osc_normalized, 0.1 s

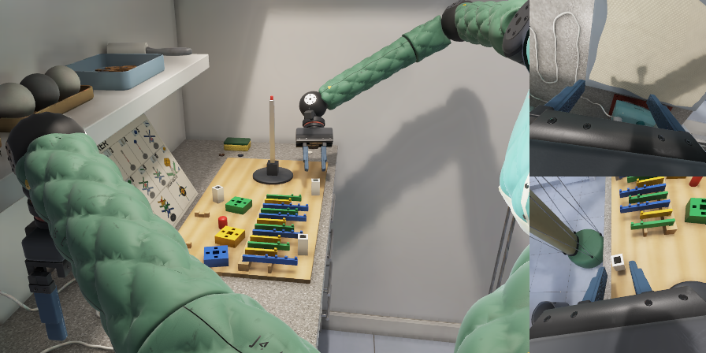R 533 -569 87, -7 69 -72, 99 11 0, 40. L 807 303 245, 0 0 -100, 0 100 0, 110. Base. Camera 488 787 642, 13 -91 -40, -99 -14 -2

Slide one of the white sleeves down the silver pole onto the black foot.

[-0.003, 0.018, -0.016, 0.000, 0.000, 0.000, 0.27, 0.000, 0.000, 0.000, 0.000, 0.000, 0.000, -1.00, 0.000, 0.000, 0.000]
